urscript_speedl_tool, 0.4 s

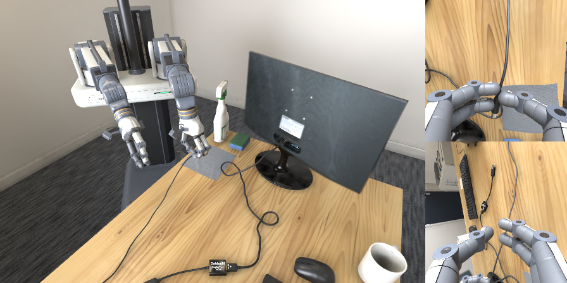R -221 495 576, 44 61 -66, -43 79 44, 6, tips 0 -12 145, 12 11 147, -12 11 147. L -61 525 635, 13 98 -13, -71 18 68, 0, tips 0 11 129, 12 -4 130, -12 -9 130. Camera 680, -1 59 81, 100 1 0

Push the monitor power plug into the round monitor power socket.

speedl(in_tool([-0.220, -0.018, 0.010, 0.07, -0.28, -0.22]), a=5) # right
rq_move(242) # right
set_thumb([0.000, 0.000, 0.000]) # right
set_index([0.000, 0.000, 0.000]) # right
set_middle([0.000, 0.000, 0.000]) # right
speedl(in_tool([-0.170, -0.085, 0.003, 0.22, 0.03, 0.12]), a=5) # left
rq_move(255) # left
set_thumb([0.000, 0.000, 0.000]) # left
set_index([0.000, 0.000, 0.000]) # left
set_middle([0.000, 0.000, 0.000]) # left
